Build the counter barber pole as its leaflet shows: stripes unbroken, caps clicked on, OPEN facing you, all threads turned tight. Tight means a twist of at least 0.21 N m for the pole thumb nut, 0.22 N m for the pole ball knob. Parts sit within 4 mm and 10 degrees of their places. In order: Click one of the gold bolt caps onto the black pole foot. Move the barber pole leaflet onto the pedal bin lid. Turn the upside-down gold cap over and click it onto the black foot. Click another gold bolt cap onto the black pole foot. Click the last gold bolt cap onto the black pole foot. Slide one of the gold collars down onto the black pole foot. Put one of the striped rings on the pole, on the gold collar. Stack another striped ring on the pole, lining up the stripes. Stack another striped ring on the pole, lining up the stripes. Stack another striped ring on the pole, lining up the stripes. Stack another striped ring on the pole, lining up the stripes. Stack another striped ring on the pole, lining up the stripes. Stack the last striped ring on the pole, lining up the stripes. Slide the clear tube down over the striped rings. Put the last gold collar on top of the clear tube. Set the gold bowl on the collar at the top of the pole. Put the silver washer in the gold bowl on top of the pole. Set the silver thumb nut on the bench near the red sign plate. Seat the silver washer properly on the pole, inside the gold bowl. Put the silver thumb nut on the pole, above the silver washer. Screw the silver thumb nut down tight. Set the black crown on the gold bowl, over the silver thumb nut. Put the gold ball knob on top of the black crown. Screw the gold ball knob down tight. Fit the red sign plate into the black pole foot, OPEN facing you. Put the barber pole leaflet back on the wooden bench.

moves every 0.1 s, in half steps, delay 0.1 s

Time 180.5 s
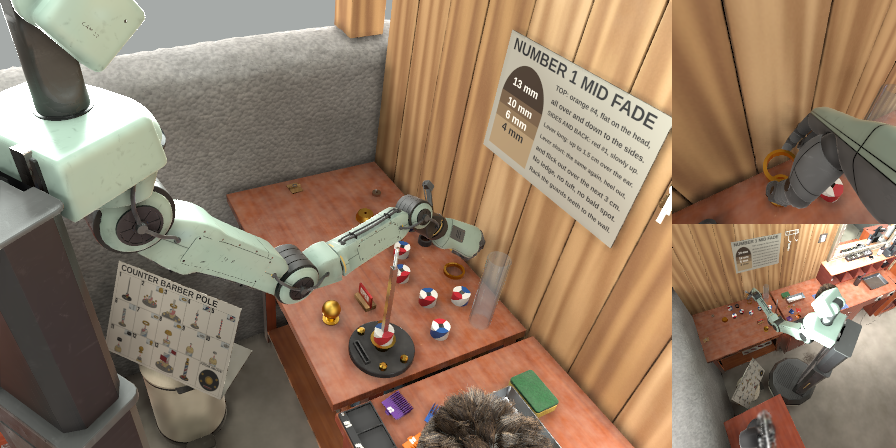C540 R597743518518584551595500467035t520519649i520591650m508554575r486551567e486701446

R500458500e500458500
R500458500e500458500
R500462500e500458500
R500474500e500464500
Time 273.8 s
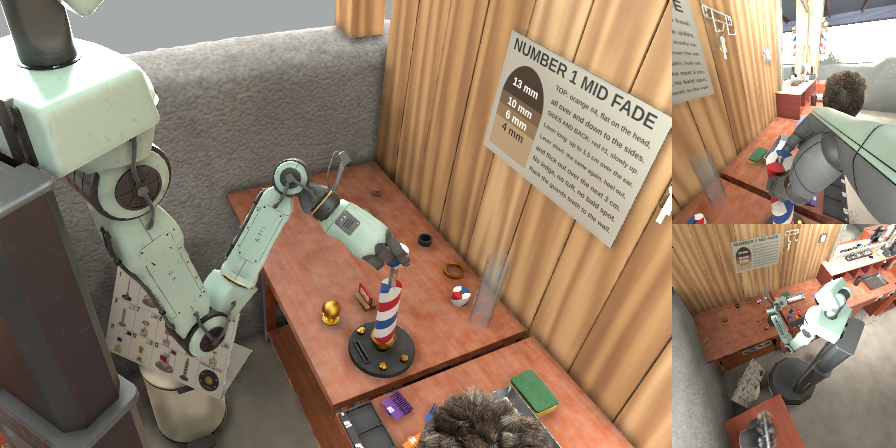C540 R540692450561577519548483414026t521525649i520585650m508555576r487552568e443715419

R500528500
R500528500
R500528500
R500528500
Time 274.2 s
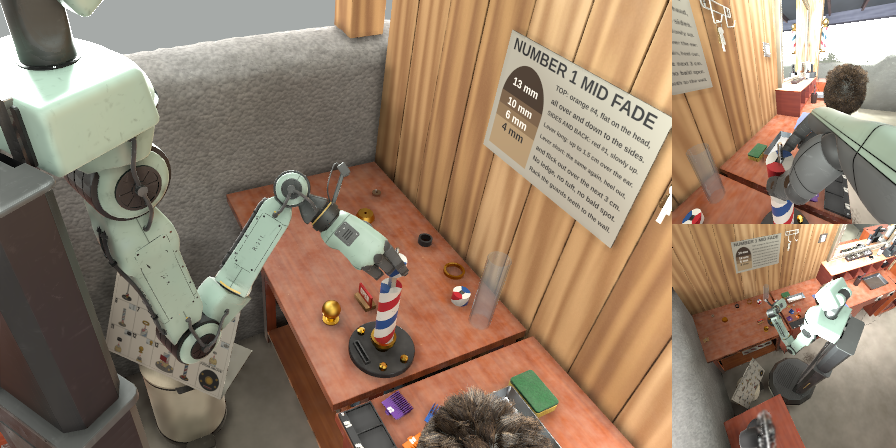C540 R540699450561577519548483414026t521525649i520585650m508555576r487552568e439716415

R500528500
R500530500
R500528500
R500526500
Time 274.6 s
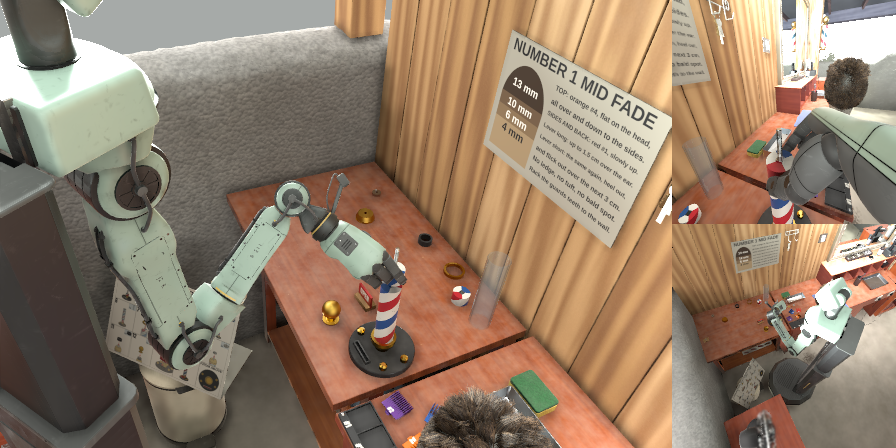C540 R540706450561577519548483414026t521525649i520585650m508555576r487552568e436716412

R500522500
R500512500
hold
Rt499510498
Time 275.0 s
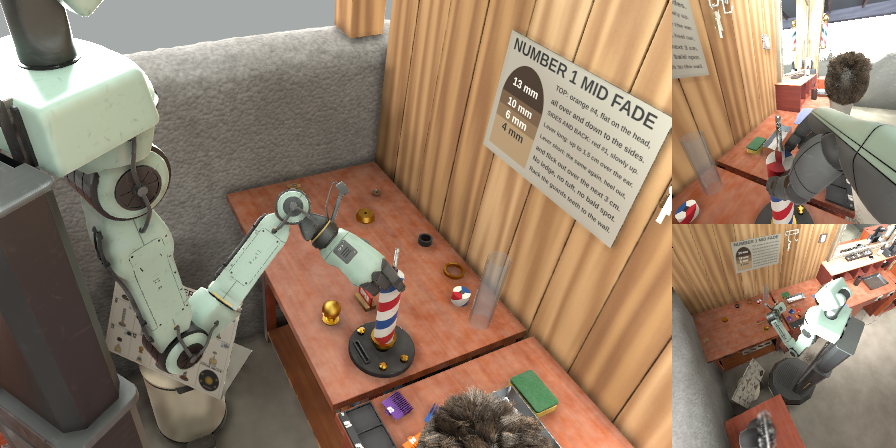C540 R540710450561577519548483414026t522525649i520585650m508555576r487552568e435716410

hold
Rt499508499i501492499
Rt500503500i500497500
Rt501500500i500500499
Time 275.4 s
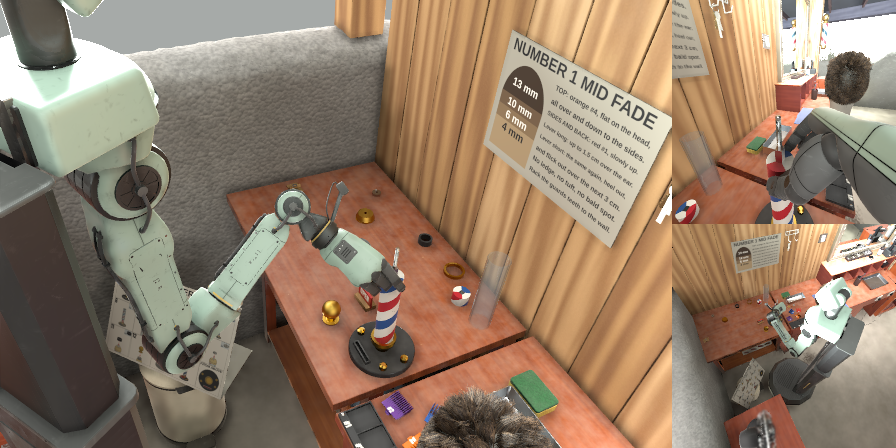C540 R540710450561577519548483414026t521525649i520586650m508555576r487552568e435716410

Rt500499500i500501500
Rt500499500
Rt500499500i500501500
Rt500498500i500502500
Rt499494500i500505500m500499503r500499502
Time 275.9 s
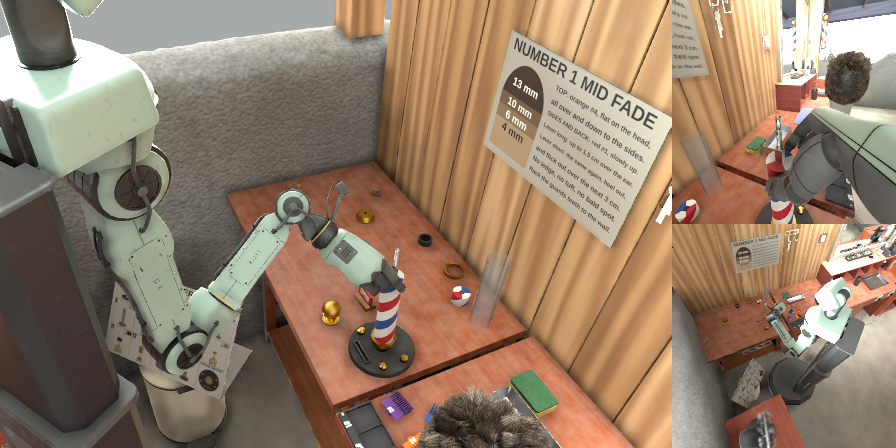C540 R540710450561577519548483414029t522522649i519588650m508555576r487552568e435716410

Ri500506500m500498508r500498506
Rt498497500m500498509r500499506
Rm499499508r500499507
Rm499500506r500499506
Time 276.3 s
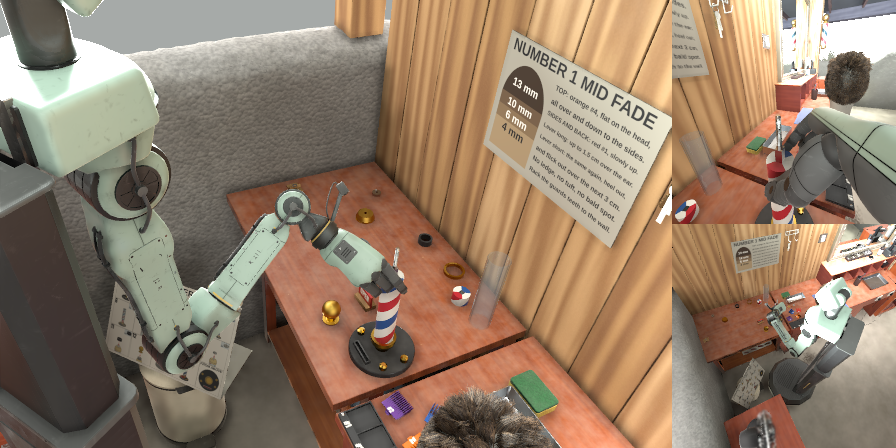C540 R540710450561577519548483414036t520518649i519594650m508552584r487550574e435716410

Rr500498505
R500486500
R500468500m500500501
R497446500
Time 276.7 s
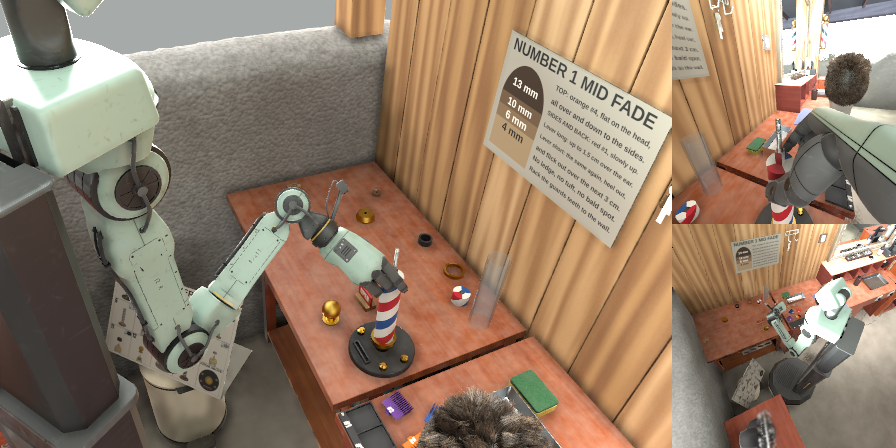C540 R540707450561577520548483414036t520518649i519594650m508552589r487548579e436716412

R496428498
R493412496501496501500
R490404495506492503500t500499499i500501500
R518422513507498502500i500502500
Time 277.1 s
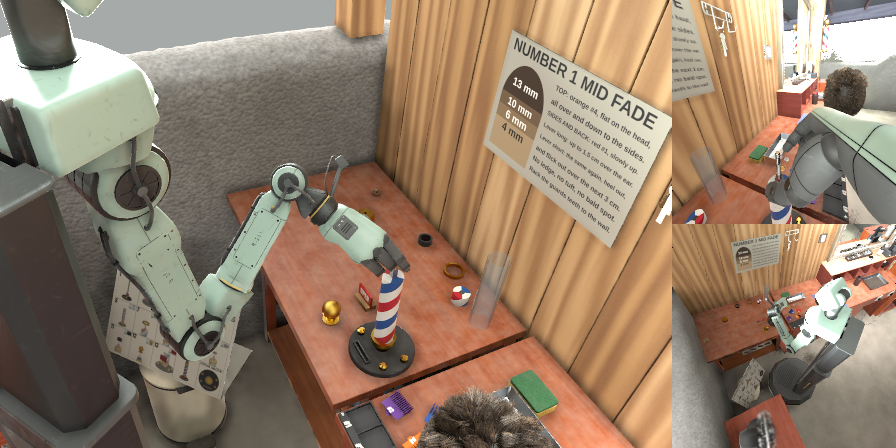C540 R539691449560577522550485415036t520518649i519594650m508552589r487548579e441715417

R557446540507508502500t500499500
R583466557507514502500
R593482564506518500500
R594494566506520500500
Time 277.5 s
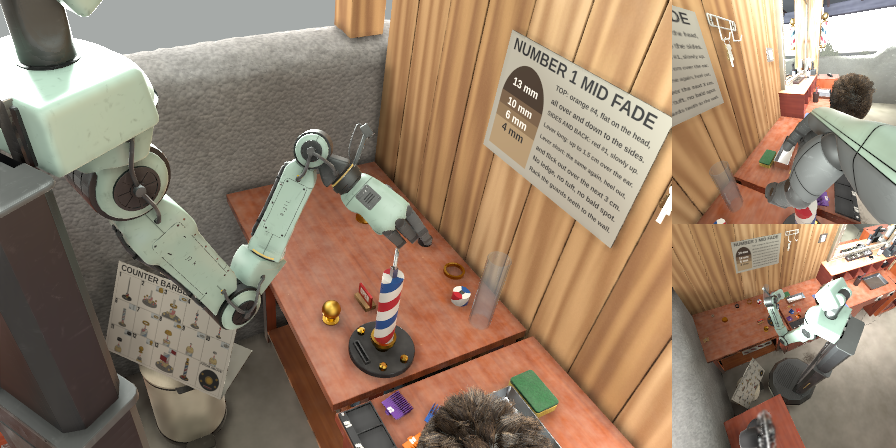C540 R555680460561576521543491410038t520517649i519596650m508552589r487548579e462706436

R587506564506520500500
R581516561504518499500
R579530561504514499500
R570548558506512497500
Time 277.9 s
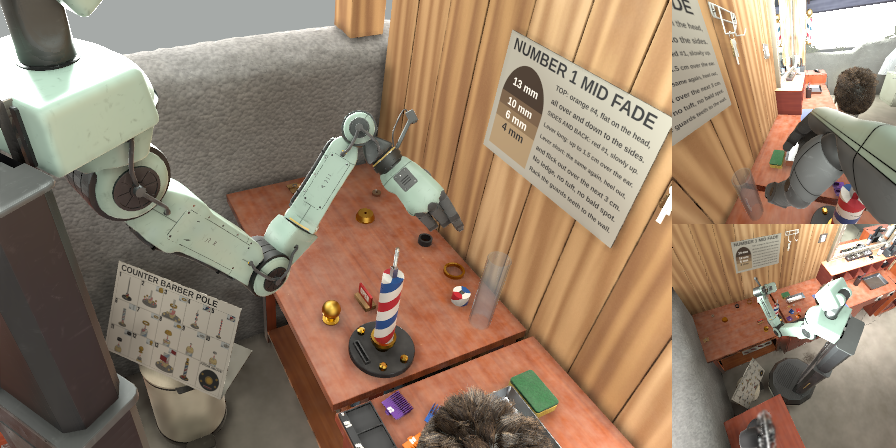C540 R574683473563576515530494405038t520517649i519596650m508552589r487548579e475696447

R562562557506512497500
R549580553506508497500
R539596548504506499500
R530610543506504500500
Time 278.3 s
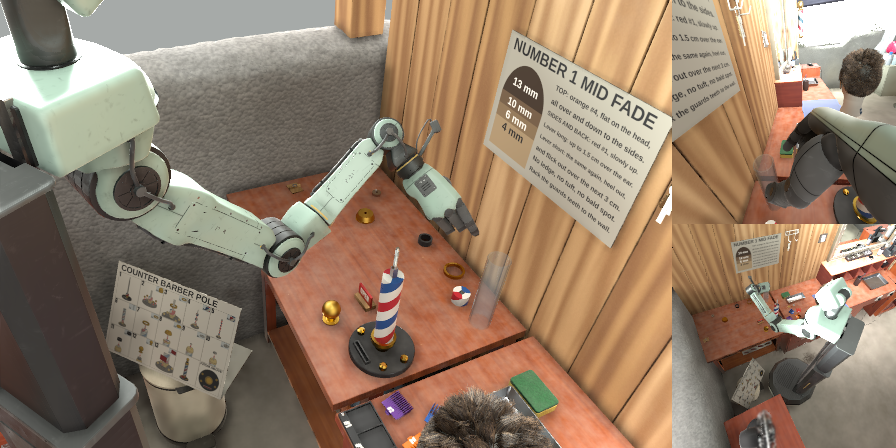C540 R585697484565575512523496403038t520517649i519596650m508552589r487548579e479691451

R520618539
R510614531504498499500
R503598524504498499500
R499574517
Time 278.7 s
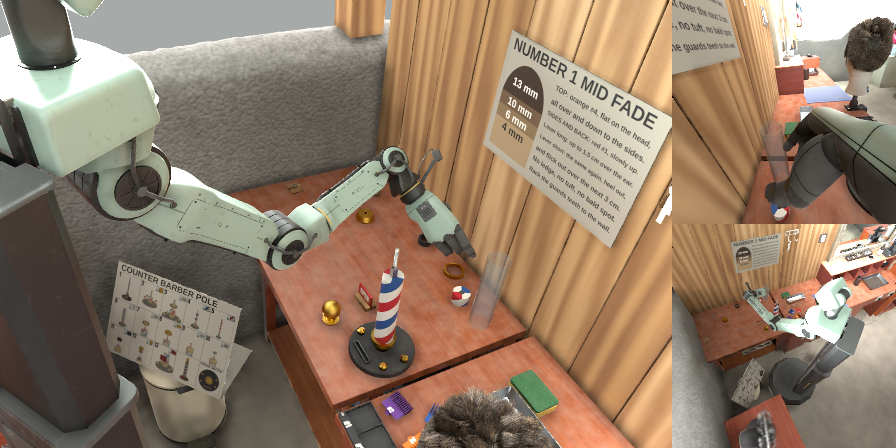C540 R589720492566574513521498402038t520517649i519596650m508552589r487548579e480689454

R500550511503498500500
R498528507
R499512501
hold
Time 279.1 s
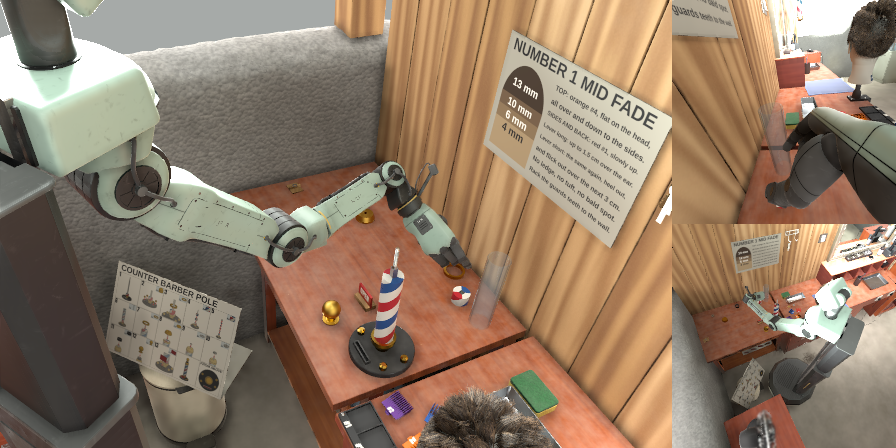C540 R589730494566574514522500402038t520517649i519596650m508552589r487548579e480688455

hold
hold
R500504500
R499514501e500516500
R499528501e500532500
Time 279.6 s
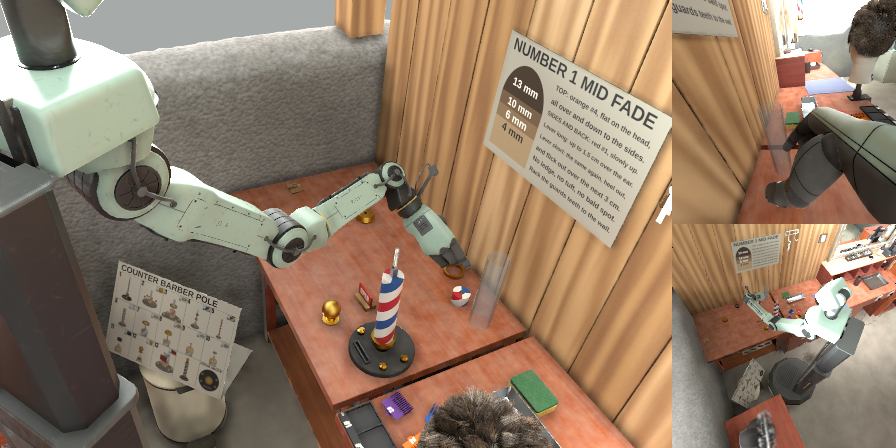C540 R589731494565574515522500402038t520517649i519596650m508552589r487548579e480689455

R500542500e500540500
R501552501e500540500
R500550500e500542500
R499542499e500542500
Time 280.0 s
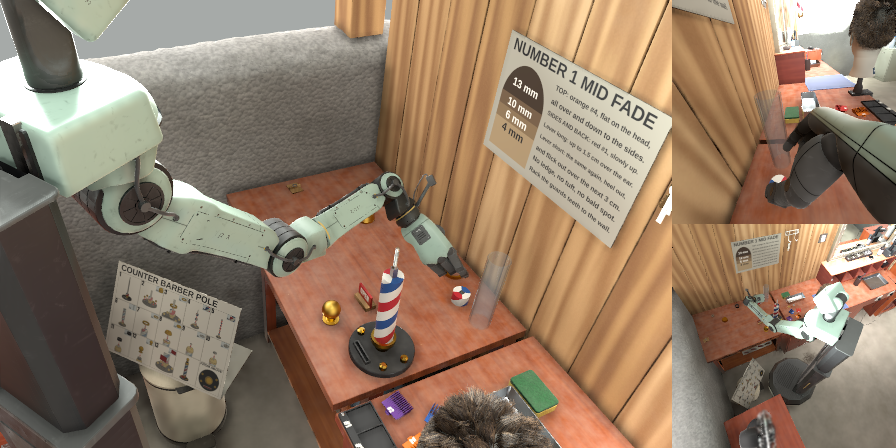C540 R589741494565574515522500402038t520517649i519596650m508552589r487548579e480698455

R500536500e500540500
R500538500e500540500
R500540500e500540500
R500542500e500540500
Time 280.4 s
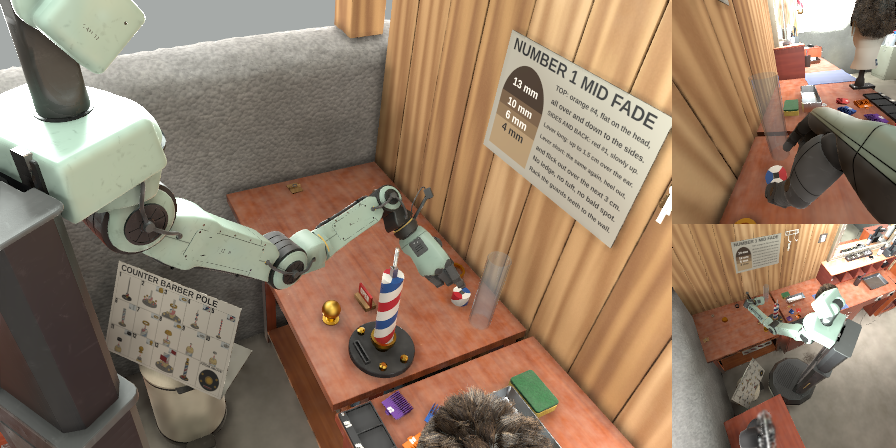C540 R589749494565574515522500402038t520517649i519596650m508552589r487548579e480707455

R500538500e500542500
R500528500e499544499
R500514500e499528499
R500504500
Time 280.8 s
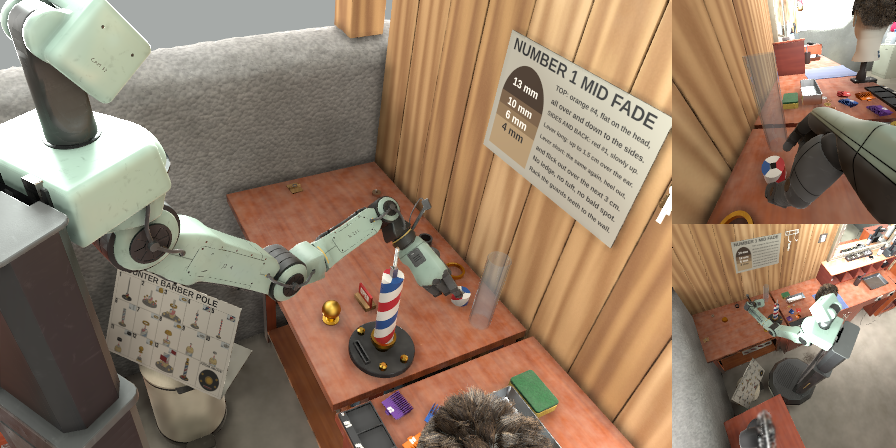C540 R589757494565574515522500402038t520517649i519596650m508552589r487548579e480716455

hold
hold
hold
R514508498
